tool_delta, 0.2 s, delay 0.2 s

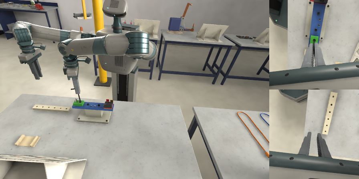R -584 516 795, 0 100 0, -4 0 -100, 21. L -300 525 673, 0 100 0, 25 0 -97, 5. Base. Camera 724, 4 59 81, 100 -6 0

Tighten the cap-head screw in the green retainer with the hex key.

R500500500 L501501500500500384495 B500500500
